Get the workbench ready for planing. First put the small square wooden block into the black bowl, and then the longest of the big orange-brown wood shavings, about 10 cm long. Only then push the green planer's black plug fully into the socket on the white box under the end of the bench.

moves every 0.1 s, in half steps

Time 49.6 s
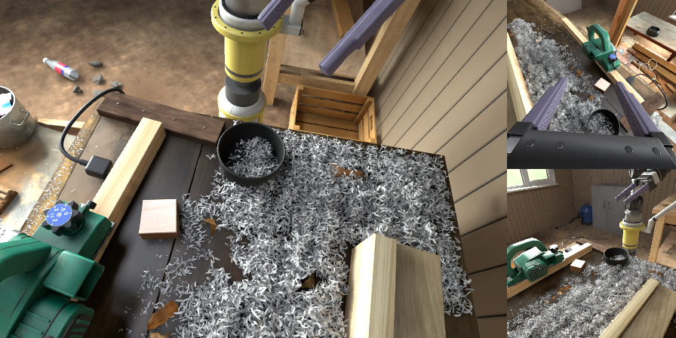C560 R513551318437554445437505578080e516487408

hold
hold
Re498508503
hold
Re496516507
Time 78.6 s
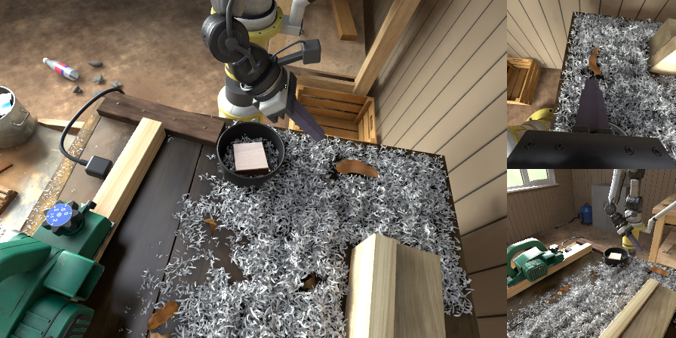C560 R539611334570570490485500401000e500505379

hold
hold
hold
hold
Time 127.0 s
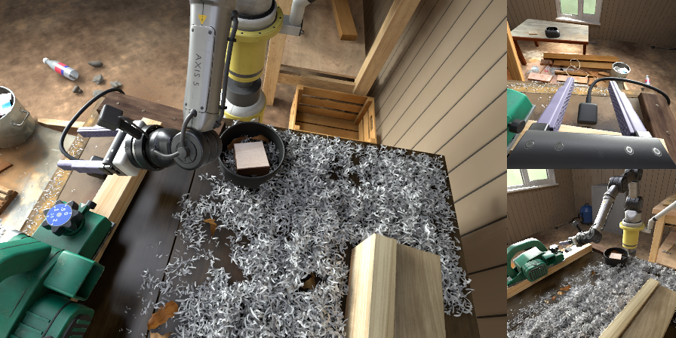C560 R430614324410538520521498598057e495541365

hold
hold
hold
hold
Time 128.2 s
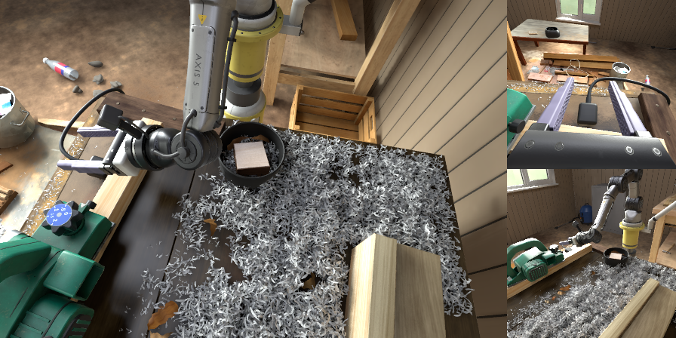C560 R430614324410538520521498598057e495541365

hold
hold
hold
hold
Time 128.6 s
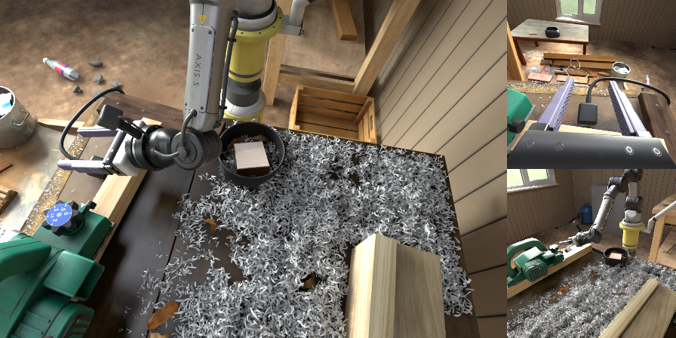C560 R430614324410538520521498598057e495541365

hold
hold
hold
hold
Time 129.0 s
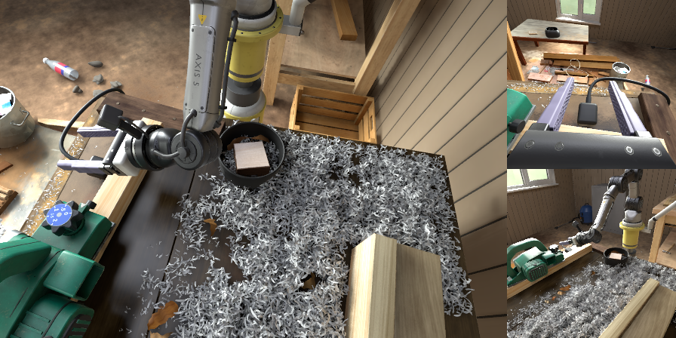C560 R430614324410538520521498598057e495541365

hold
hold
hold
hold
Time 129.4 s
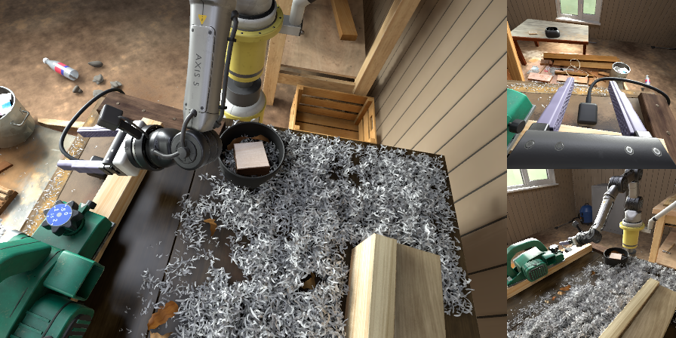C560 R430614324410538520521498598057e495541365

hold
hold
hold
hold
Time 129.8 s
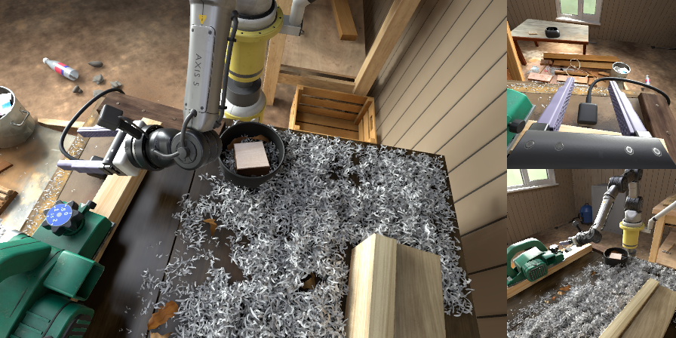C560 R430614324410538520521498598057e495541365

hold
hold
hold
hold
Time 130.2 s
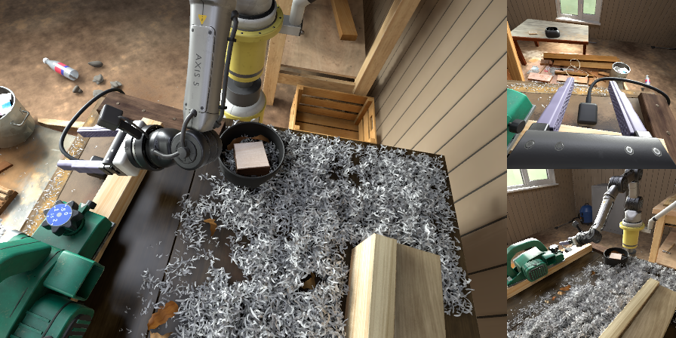C560 R430614324410538520521498598057e495541365

hold
hold
hold
hold
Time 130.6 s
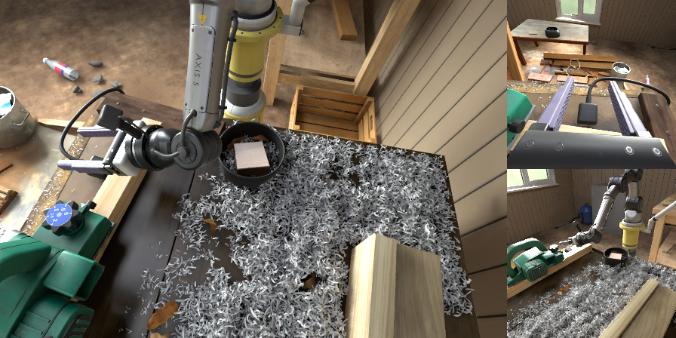C560 R430614324410538520521498598057e495541365

hold
hold
hold
hold
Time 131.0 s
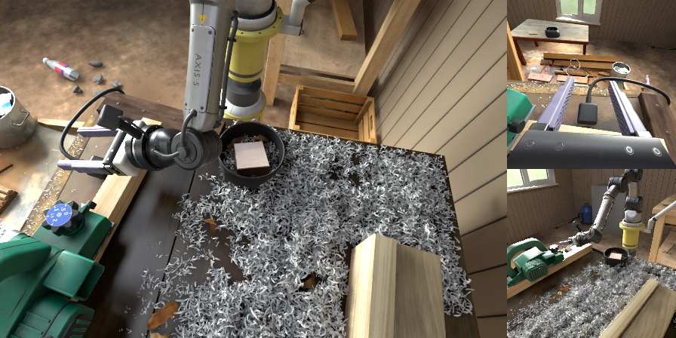C560 R430614324410538520521498598057e495541365

hold
hold
hold
hold
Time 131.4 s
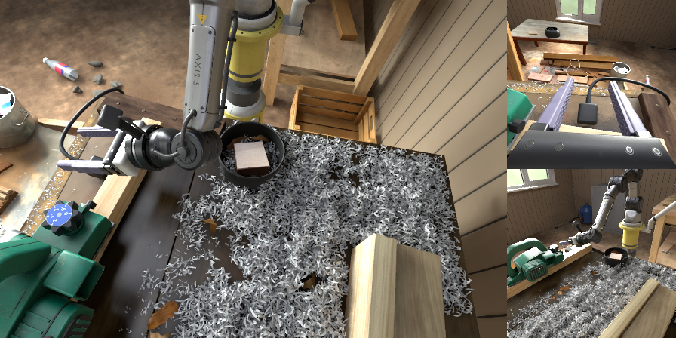C560 R430614324410538520521498598057e495541365

hold
hold
hold
hold
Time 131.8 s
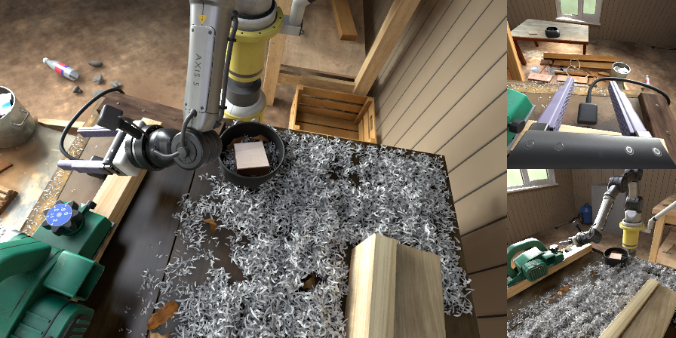C560 R430614324410538520521498598057e495541365

hold
hold
hold
hold
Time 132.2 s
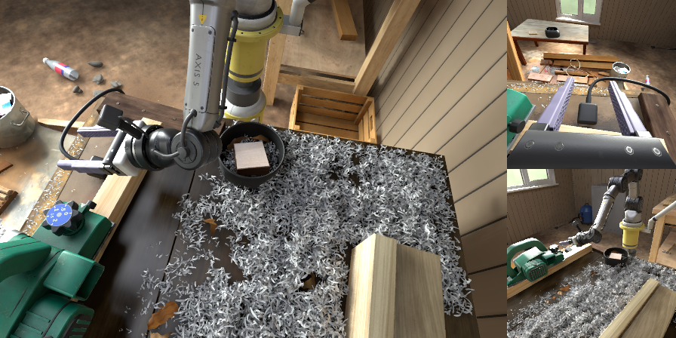C560 R430614324410538520521498598057e495541365

hold
hold
hold
hold
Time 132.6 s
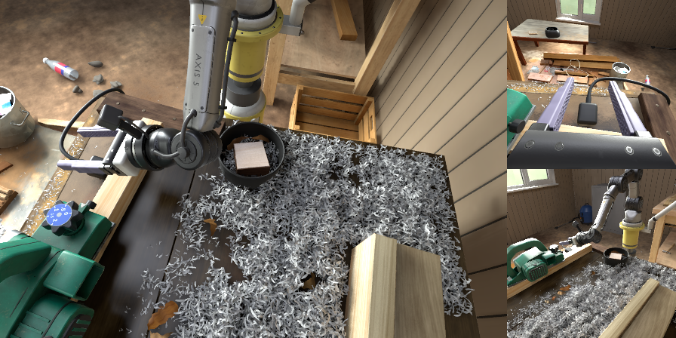C560 R430614324410538520521498598057e495541365

hold
hold
hold
hold
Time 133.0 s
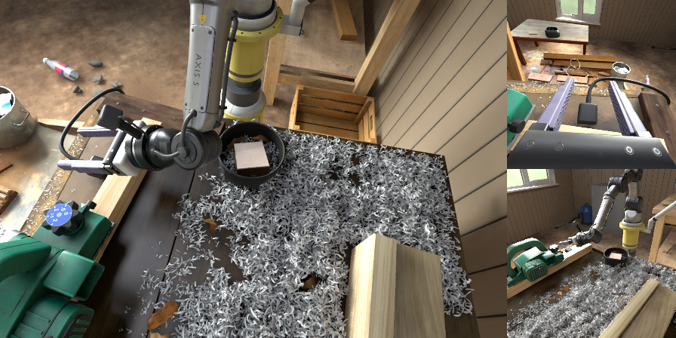C560 R430614324410538520521498598057e495541365

hold
hold
hold
hold
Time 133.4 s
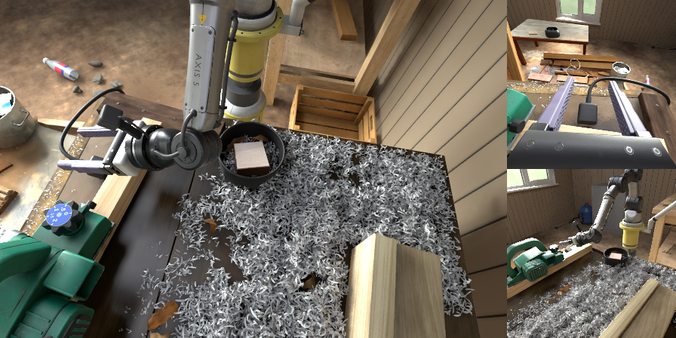C560 R430614324410538520521498598057e495541365

hold
hold
hold
hold
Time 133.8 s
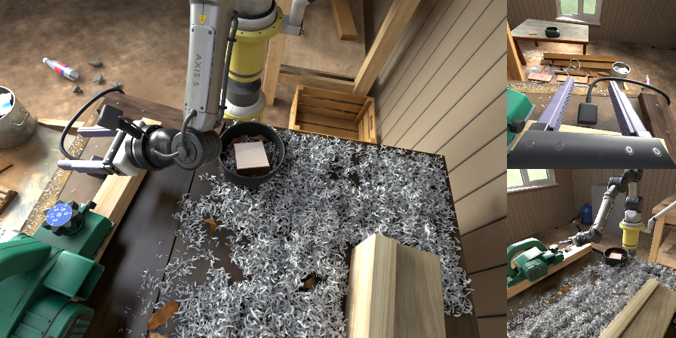C560 R430614324410538520521498598057e495541365

hold
hold
hold
hold
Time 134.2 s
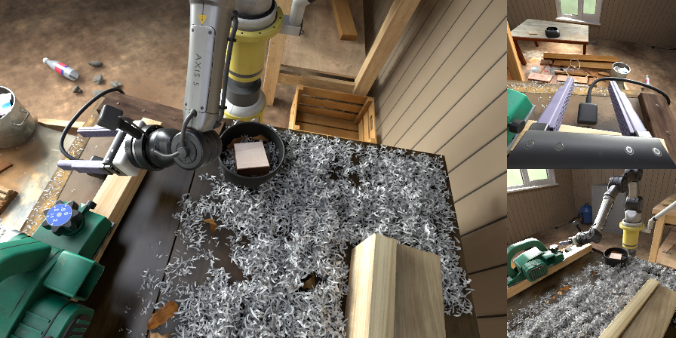C560 R430614324410538520521498598057e495541365

hold
hold
hold
hold
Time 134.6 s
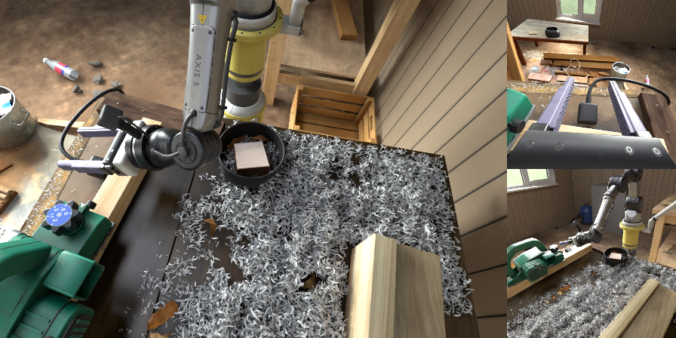C560 R430614324410538520521498598057e495541365

hold
hold
hold
hold
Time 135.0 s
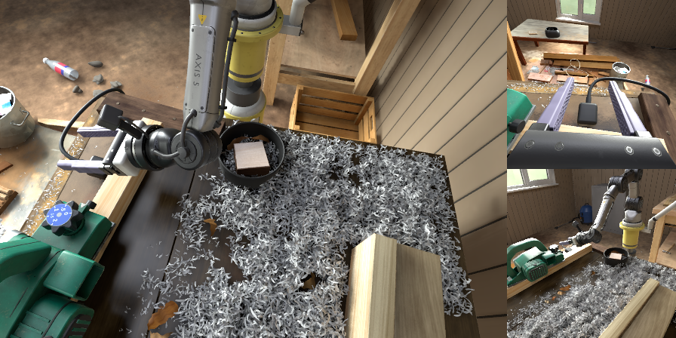C560 R430614324410538520521498598057e495541365

hold
hold
hold
hold
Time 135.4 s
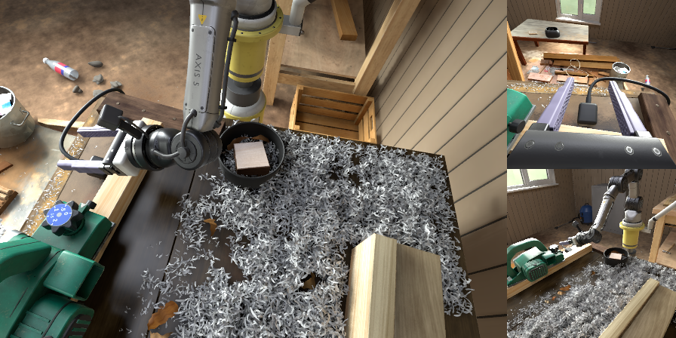C560 R430614324410538520521498598057e495541365

hold
hold
hold
hold
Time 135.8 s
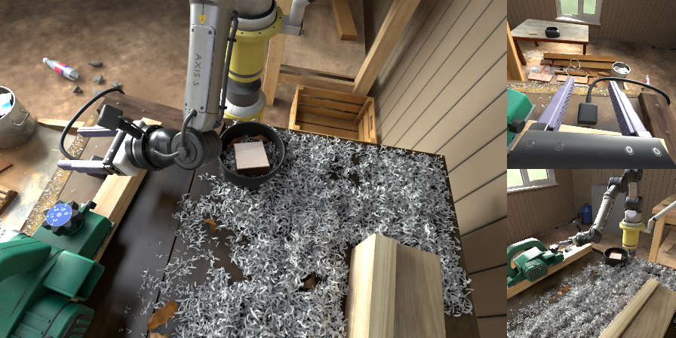C560 R430614324410538520521498598057e495541365

hold
hold
hold
hold
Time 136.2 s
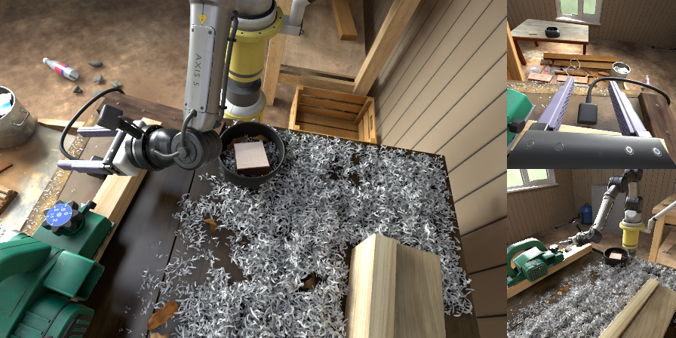C560 R430614324410538520521498598057e495541365

hold
hold
hold
hold
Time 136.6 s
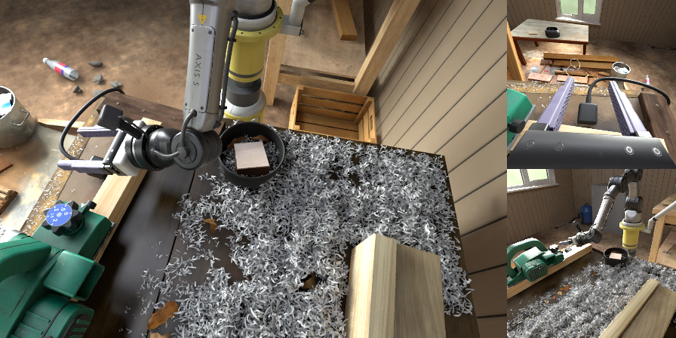C560 R430614324410538520521498598057e495541365

hold
hold
hold
hold
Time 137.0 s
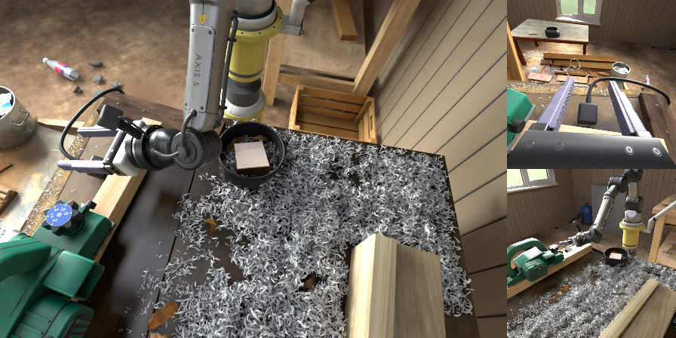C560 R430614324410538520521498598057e495541365

hold
hold
hold
hold
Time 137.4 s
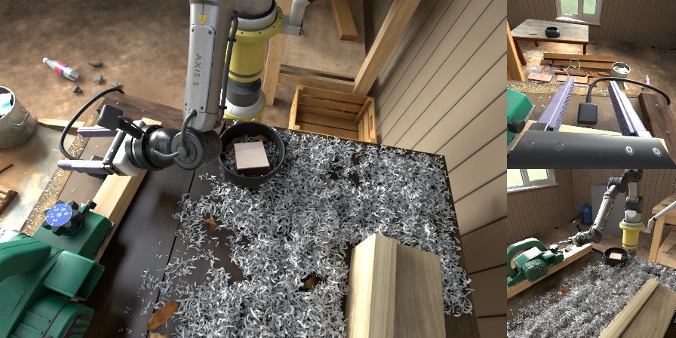C560 R430614324410538520521498598057e495541365

hold
hold
hold
hold
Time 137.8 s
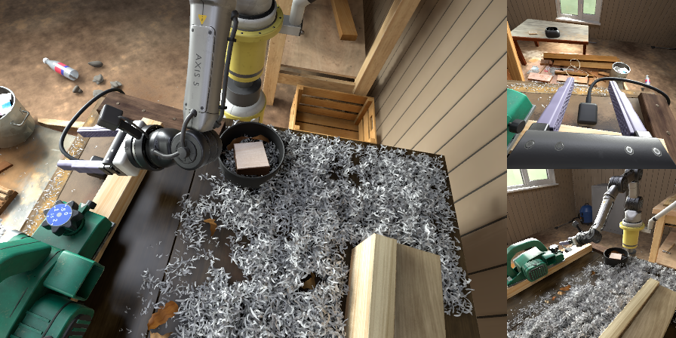C560 R430614324410538520521498598057e495541365

hold
hold
hold
hold
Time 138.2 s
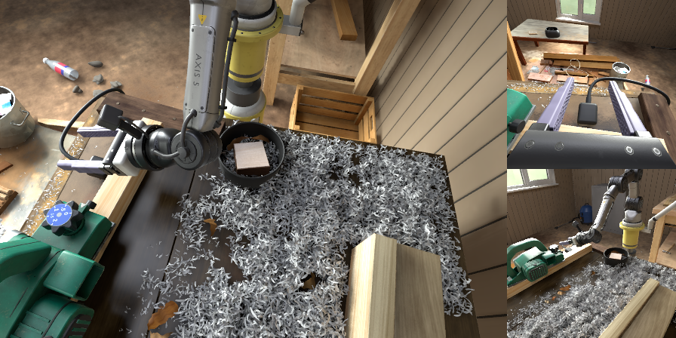C560 R430614324410538520521498598057e495541365

hold
hold
hold
hold
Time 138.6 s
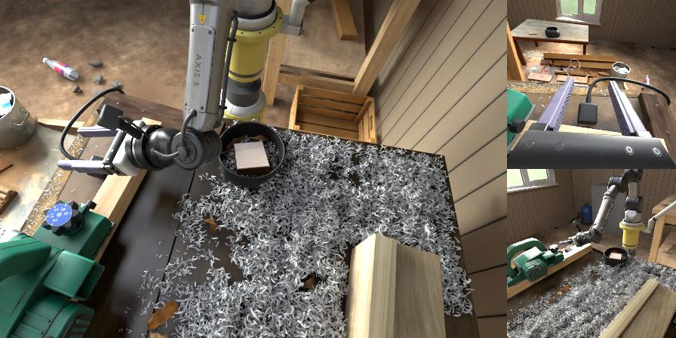C560 R430614324410538520521498598057e495541365

hold
hold
hold
hold
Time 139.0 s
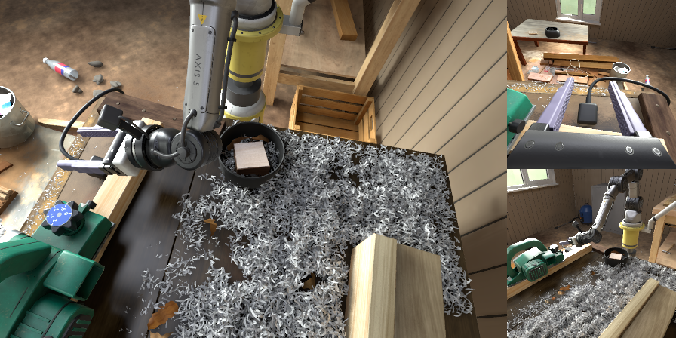C560 R430614324410538520521498598057e495541365

hold
hold
hold
hold
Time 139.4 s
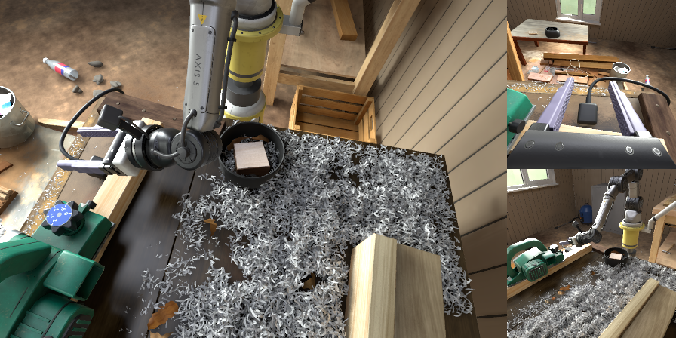C560 R430614324410538520521498598057e495541365

hold
hold
hold
hold
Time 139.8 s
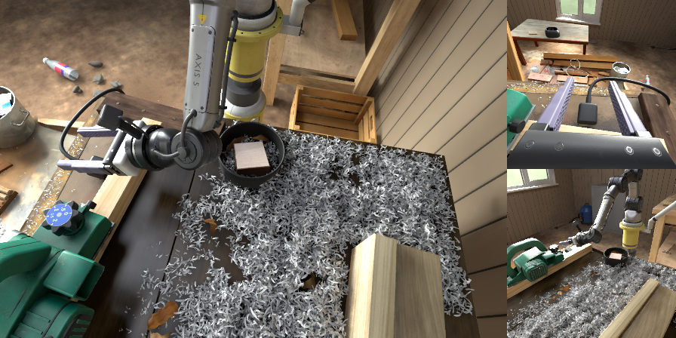C560 R430614324410538520521498598057e495541365

hold
hold
hold
hold
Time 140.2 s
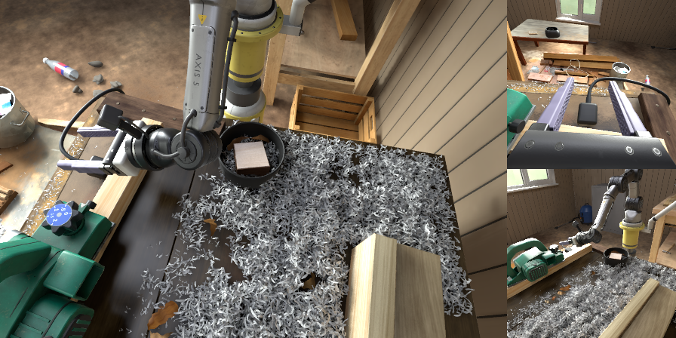C560 R430614324410538520521498598057e495541365

hold
hold
hold
hold
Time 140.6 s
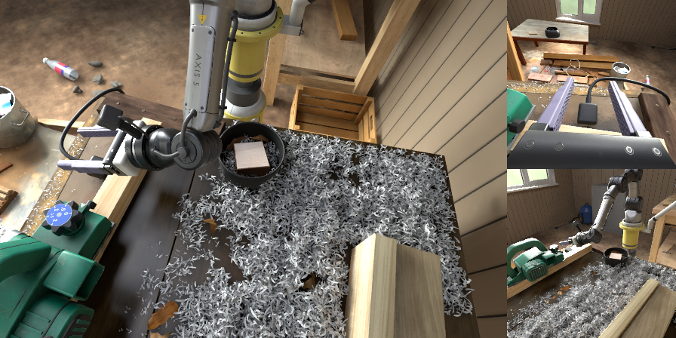C560 R430614324410538520521498598057e495541365

hold
hold
hold
hold
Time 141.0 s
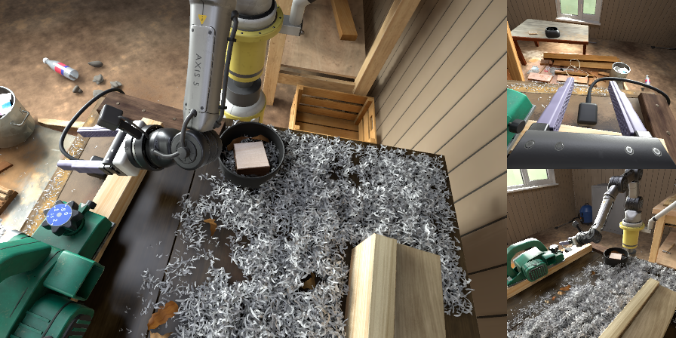C560 R430614324410538520521498598057e495541365

hold
hold
hold
R503522499498500499500
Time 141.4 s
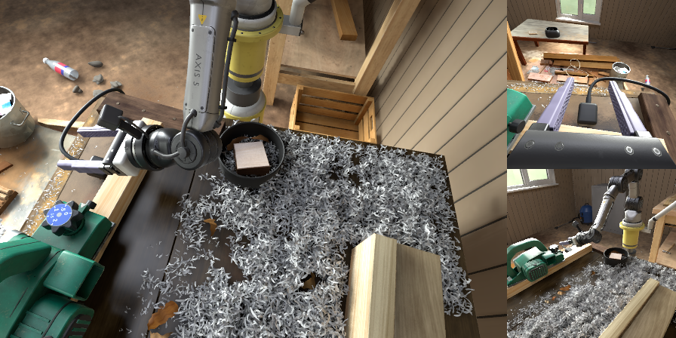C560 R430614324410538520521498598057e495541365

R504544498
R502546497498500499500
R499538497
R497532501
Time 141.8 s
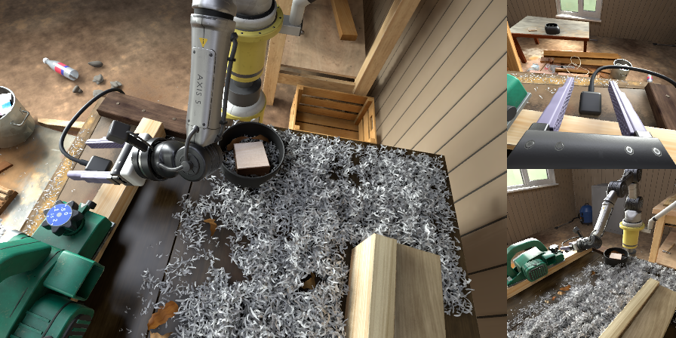C560 R430623324410538520521499598057e495547362

R494528501
R497516501
hold
R500500500
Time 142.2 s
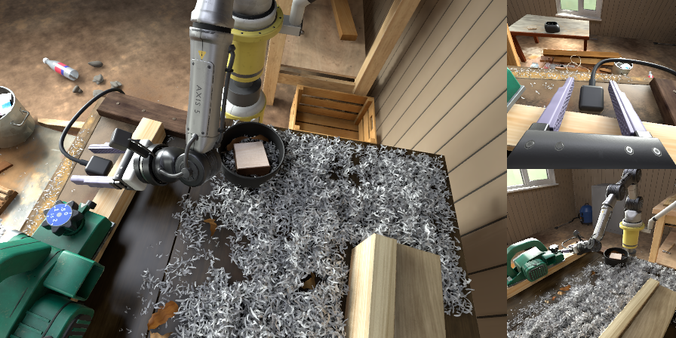C560 R430627324410538520521499598057e494550361

R500500500498500499460
R500500500500500500460
R499500502500500500460
R500500500500500500464
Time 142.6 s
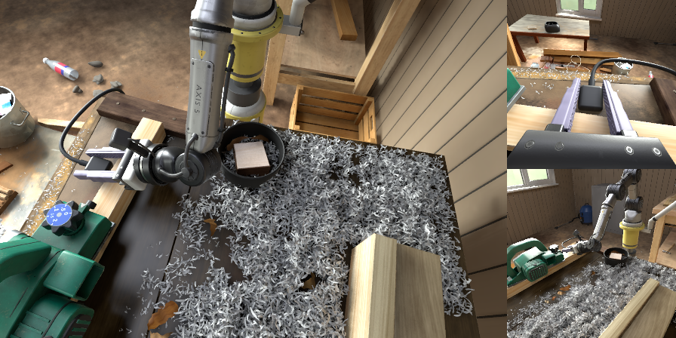C560 R430627324410539520521499598036e494550361

hold
hold
hold
hold
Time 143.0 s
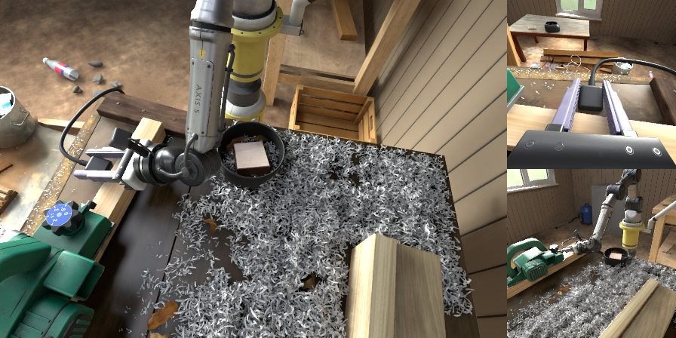C560 R430627324410539520521499598035e494550361

hold
R501472506497502498500
R503446514493506496500
R507444529487512491500
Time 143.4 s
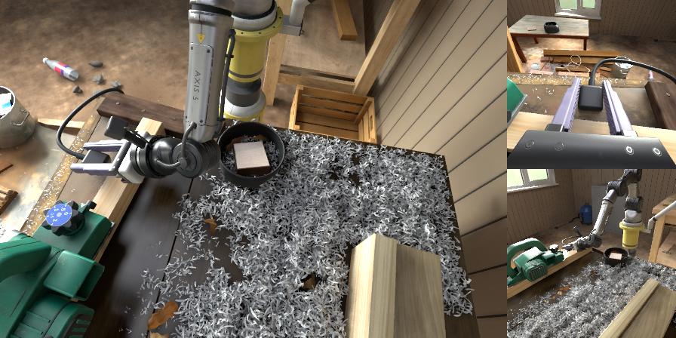C560 R430621325411541520523501597035e495544364

R512458547480518487500e502446552
R516480559477522484500
R518502563477522484500
R518510563477522484500
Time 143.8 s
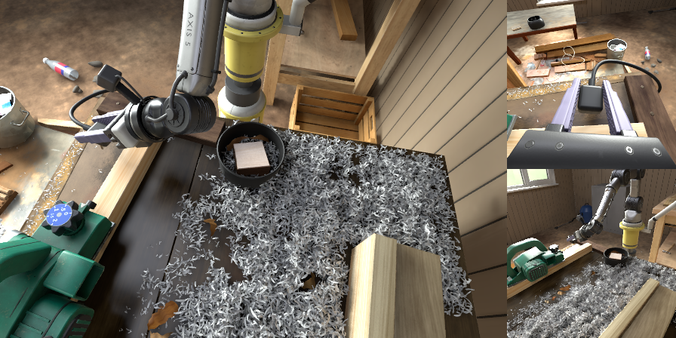C560 R433616338420554524538514592035e495533375

R519510561476522482500
R519510561476522482500e496458545
R519510561475522483500
R519510561475522483500
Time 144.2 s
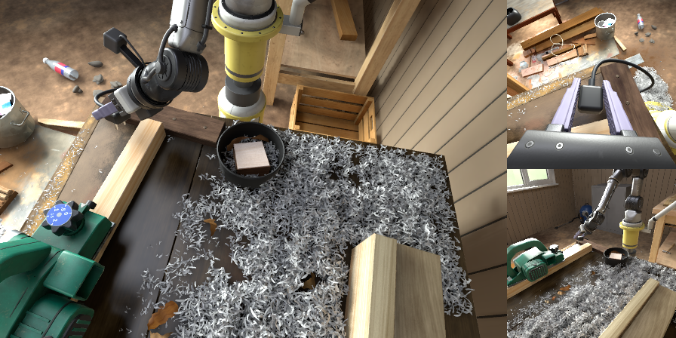C560 R438619351432569525554525580035e494525386

R519510561478522483500e498462547
R519510558478522483500e499462548
R519508558476520482500e503470557
R520508559476520482500
